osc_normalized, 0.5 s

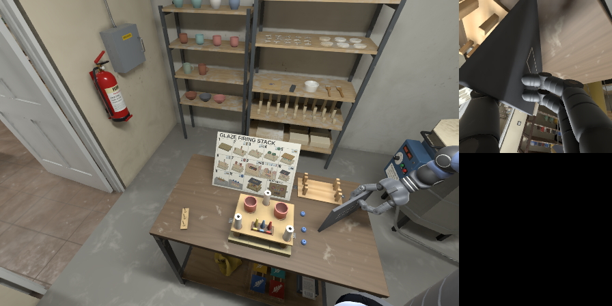R 460 -689 141, 15 64 -75, -98 -3 -22, 3, tips 0 -38 179, 15 -13 154, -15 -12 154. Base. Camera 132 -33 908, 71 -18 -68, -25 -97 -1

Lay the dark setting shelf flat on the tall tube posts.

[-0.008, 0.018, 0.029, -0.034, -0.015, -0.001, 1.00, 0.000, 0.030, -0.005, 0.000, -0.031, -0.027, 0.000, -0.023, -0.016, 0.000, 0.000, 0.000]
